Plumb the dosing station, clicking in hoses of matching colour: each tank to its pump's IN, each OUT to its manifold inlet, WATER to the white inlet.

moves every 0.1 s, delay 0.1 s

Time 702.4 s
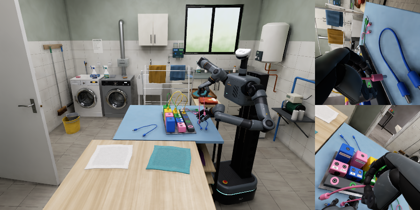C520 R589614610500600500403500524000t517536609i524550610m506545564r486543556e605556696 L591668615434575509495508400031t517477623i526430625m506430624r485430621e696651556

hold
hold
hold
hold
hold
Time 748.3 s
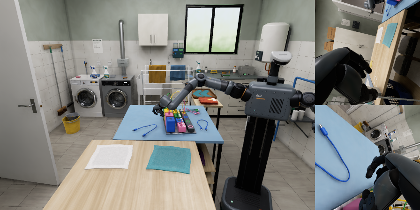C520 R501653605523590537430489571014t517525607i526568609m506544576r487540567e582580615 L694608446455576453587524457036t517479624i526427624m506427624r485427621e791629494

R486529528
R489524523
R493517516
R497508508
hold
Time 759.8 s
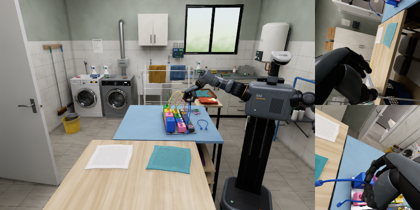C520 R554610562500600500409500541000t518539608i525554609m506545563r486543556e598579640 L694608446455576453587524457036t517479624i526427624m506427624r485427621e791629494

R501500498 B501500499
L498500500 B501500497
R500499499 L497500500 B500500496
R500500498 L497500500500501500500 B500500495
R500500498 L497499501 B500500494
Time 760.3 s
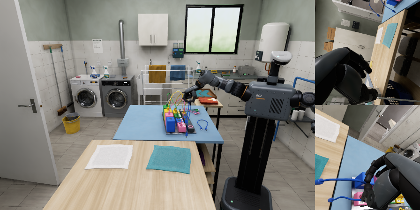C520 R554610562500600499409500541000t518539608i525554609m506545563r486543556e598579641 L692608446455576453587524456036t517479624i526427624m506427624r485427621e791629494

R501500497500499500500 B500500493
R501499495 L498500500 B500500492
R501499493500499500500 L498500501 B500500491
R501500492500498500500 L498500500500501500500 B500500491
R501500491500498500500 L498500500 B500500490
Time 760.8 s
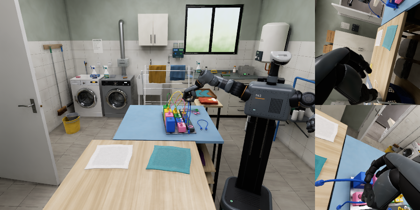C520 R554610564500600500409500542000t518539608i525554609m506545563r486543556e598578642 L687608447453576455585524453036t517479624i526427624m506427624r485427621e787628491

R502500490500498500500 B500500489
R502500490500498500500 L499500501 B500500488
R502499489500498500500 L498500501 B500500488
R501499488500498500500 B500500487
R502500487500498500500 L499500500 B500500486
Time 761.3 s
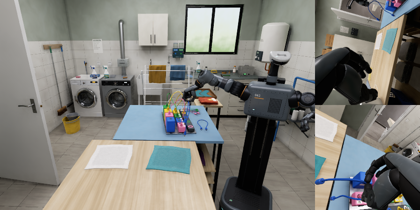C520 R554610565500600500409500542000t518539608i525554609m506545563r486543556e598577643 L680608448451576457582524449036t517479624i526427624m506427624r485427621e782628487

R502500487500497500500 L498500500500501500500 B500500485
R502500486500497500500 B500500485
R502500485499497500500 L499499501 B500500484
R503500483499497500500 L499499501 B500500483
R503499483500497500500 L498500500 B500500482
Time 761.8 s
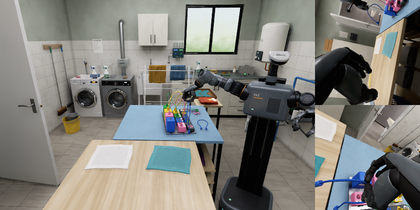C520 R554610566500600499410500543000t518539608i525554609m506545563r486543556e597575644 L671608450448576461579524443036t517479624i526427624m506427624r485427621e776628483

R502499483500497500500 L498500500 B500500482
R502500482500496500500 B500500481
R503500481500496500500 L499500501500501500500 B500500481
R503500481500496500500 L499500501 B500500480
R503500480499496500500 L499500501 B500500480
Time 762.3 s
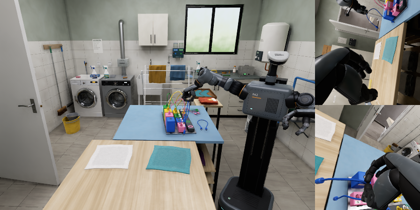C520 R553610567500600500410500543000t518539608i525554609m506545563r486543556e597572646 L661608454445576465574524437036t517479624i526427624m506427624r485427621e768628478

R503500479499496500500 L499500501 B500500479
R503499478500496500500 L499500501 B500500478
R503499478500496500500 L499500500 B500500478
R504500478500496500500 L499500500 B500500478
R504500477500496501500 L499500500 B500500477
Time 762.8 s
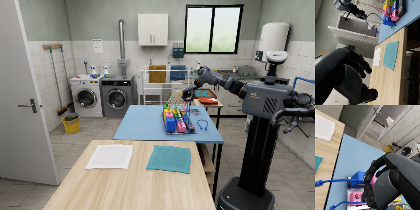C520 R553610567500600500410500544000t518539608i525554609m506545563r486543556e597570647 L649608458443576469569524431036t517479624i526427624m506427624r485427621e758628473

R503499476500496501500 B500500477
R503499476499495500500 L499499501 B500500476
R504500476499495500500e494492483 L499499501500501500500 B500500476
R504500475500495500500e493492482 B500500475
R504499475500495500500 L500500500 B500500476
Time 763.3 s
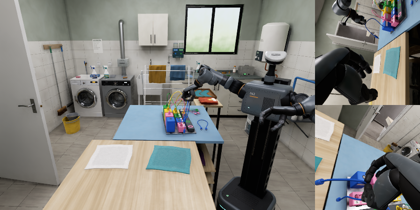C520 R553610568500600500410500544000t518539608i525554609m506545563r486543556e597567647 L637608465440576475562524425036t517479624i526427624m506427624r485427621e747628469

R504500474500495500500 B500500476
R503500474499495500500 B500500475
R503500474499495500500 B500500475
R503500474500495500500 L499500501 B500500475
R504500474500495500500 B500500475
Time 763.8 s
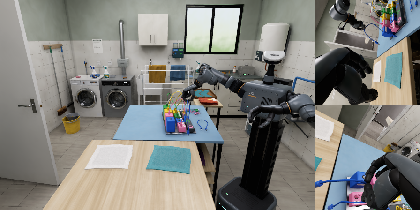C520 R553610568500600500410500544000t518539608i525554609m506545563r486543556e598565648 L626608472438576481554524419036t517479624i526427624m506427624r485427621e736628466

R504499474500495500500 B500500475
R504499474500495500500 B500500475
R504500473499495500500e495495480 B500500475
R504500473499495500500 B500500475
R504499474500495501500 B500500475
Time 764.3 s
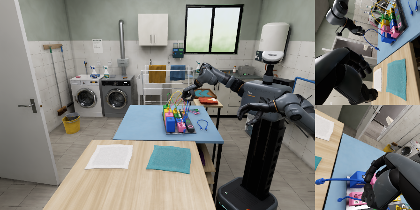C520 R553610569500600500410500544000t518539608i525554609m506545563r486543556e600563647 L615608480436576487546524415036t517479624i526427624m506427624r485427621e724628464

R504499474500495501500 B500500475
R503500474499495500500 B500500475
R503500474499495500500 B500500475
R504500473500495500500 B500500475
R504499473500495500500 L501500500 B500500476
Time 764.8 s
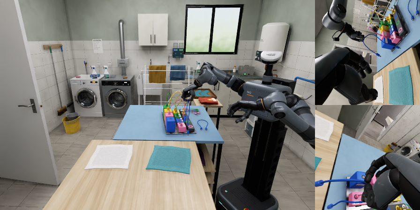C520 R553610569500600500410500544000t518539608i525554609m506545563r486543556e602562647 L605608490436576493538524411036t517479624i526427624m506427624r485427621e712628463

R504499474500495500500e496496480 B500500476
R504499474500495500500e497496481 L501500499 B500500477
R504499475499495500500e496498481 B500500477
R503500475499496500500e496499482 B500500477
R503500476500496501500 L501500500 B500500477
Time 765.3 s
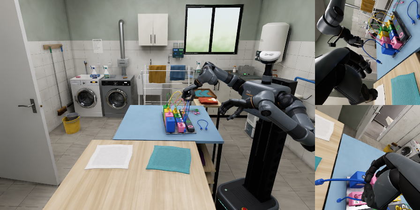C520 R553609569500600500410500544000t518539608i525554609m506545563r486543556e605561646 L597608499435576499530524408036t517479624i526427624m506427624r485427621e701628463

R503500476500495501500 B500500478
R503499476499495500500 L501499499500499500500 B500500479
R504500476500496500500 L501499499 B500500479
R504500477500496500500 L501500499 B500500479
R503500478500496500500 L501500499 B500500480
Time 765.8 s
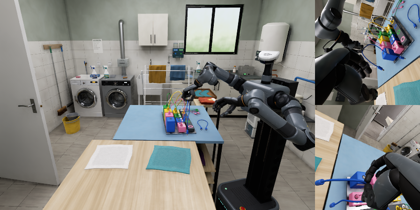C520 R553610568500600500410500544000t518539608i525554609m506545563r486543556e608561645 L591608507435576503524524406036t517479624i526427624m506427624r485427621e691628464

R503500479500496500500 L501500499 B500500481
R503499479499496500500 L501500499 B500500482
R503499479499496500500e499498484 B500500482
R503500480500496500500 L501499499 B500500482
R503500481500496501500 B500500483
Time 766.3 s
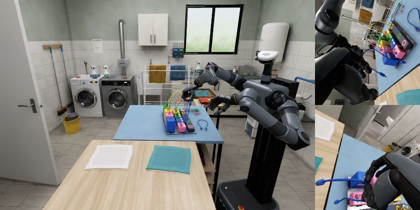C520 R553610567500600500410500544000t518539608i525554609m506545563r486543556e610561643 L585608516436576508516524404036t517479624i526427624m506427624r485427621e682628466

R502499482500496501500 L501500499 B500500484
R502499482500497500500 L501500499500499500500 B500500485
R503500483500497500500 L501500499 B500500485
R503500484500497500500 L501500498 B500500486
R502499485499497500500 B500500487
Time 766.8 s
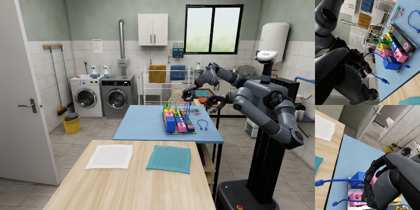C520 R553610567500600500410500543000t518539608i525554609m506545563r486543556e613562642 L581608523436576512511524404036t517479624i526427624m506427624r485427621e675628467

R502500485499497500500 L501500499 B500500488
R502500486500497500500 L501500498 B500500488
R502500487 B500500489
R502499488500498500500e501497490 L501499498500499500500 B500500490
R502499488500497500500 L502499498 B500500491
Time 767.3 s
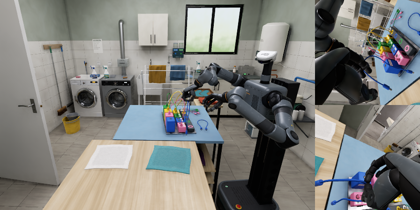C520 R553610566500600500410500543000t518539608i525554609m506545563r486543556e615563640 L579608528437576514507524403036t517479624i526427624m506427624r485427621e670628469

R502499489 L502500498 B500500492
R502500490500498501500 B500500493
R502500491 L501500499 B500500494
R501500493499499500500 L501500498500499500500 B500500495
R501499494499499500500 B500500496
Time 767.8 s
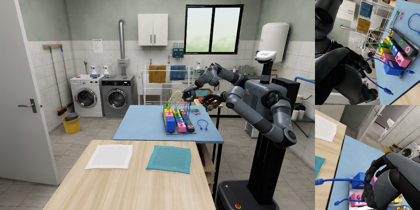C520 R554610565500600500409500542000t518539608i525554609m506545563r486543556e616562638 L578608530437576516505524403036t517479624i526427624m506427624r485427621e668628469

R502500494500499500500 L501499499 B500500496
R501499495500499500500 L501499499
R500499497500499500500 L501500498 B500500498
R501500497 L501500498
R501500497 L501500498500499500500
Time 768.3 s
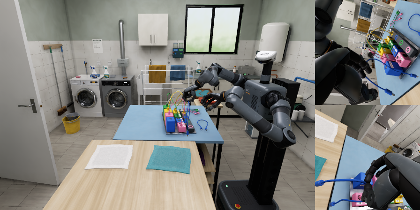C520 R554610564500600500409500542000t518539608i525554609m506545563r486543556e617563638 L578608531437576516505524403036t517479624i526427624m506427624r485427621e667628470

R501500497500499500500 L502500498
hold
R500500500
hold
hold
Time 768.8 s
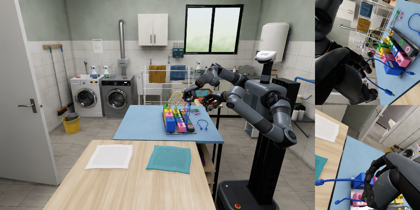C520 R554610563500600500409500541000t518539608i525554609m506545563r486543556e617563637 L578608530437576515506524403036t517479624i526427624m506427624r485427621e668628469

hold
hold
hold
hold
hold
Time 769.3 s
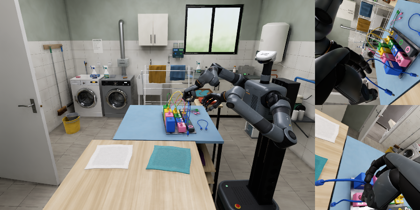C520 R554610563500600500409500541000t518539608i525554609m506545563r486543556e617563637 L578608530437576515506524403036t517479624i526427624m506427624r485427621e668628469

hold
hold
hold
hold
hold
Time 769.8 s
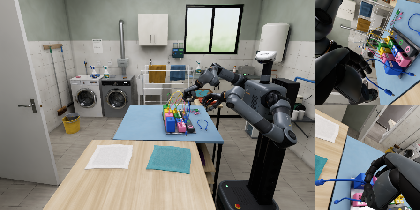C520 R554610563500600500409500541000t518539608i525554609m506545563r486543556e617563637 L578608530437576515506524403036t517479624i526427624m506427624r485427621e668628469

hold
hold
hold
hold
hold
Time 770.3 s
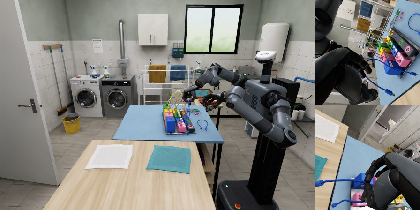C520 R554610563500600500409500541000t518539608i525554609m506545563r486543556e617563637 L578608530437576515506524403036t517479624i526427624m506427624r485427621e668628469

hold
hold
hold
hold
hold
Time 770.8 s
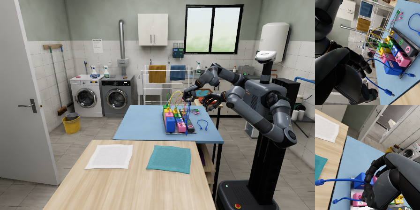C520 R554610563500600500409500541000t518539608i525554609m506545563r486543556e617563637 L578608530437576515506524403036t517479624i526427624m506427624r485427621e668628469

hold
hold
hold
hold
hold
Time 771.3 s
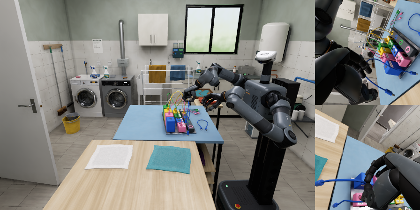C520 R554610563500600500409500541000t518539608i525554609m506545563r486543556e617563637 L578608530437576515506524403036t517479624i526427624m506427624r485427621e668628469

hold
hold
hold
hold
hold
